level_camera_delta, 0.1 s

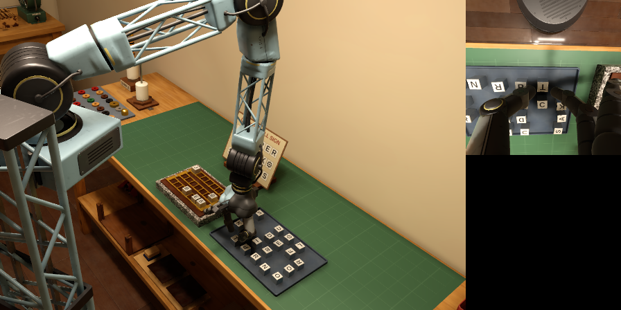R 67 1034 1110, -3 100 4, -61 -5 79, 29, tips 0 -27 176, 30 119 162, 0 25 178, -30 125 157. Camera 1094, 3 56 83, 100 -5 0

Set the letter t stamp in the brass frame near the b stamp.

R500511500500500500501t500500500i500505495m500500500r500499500
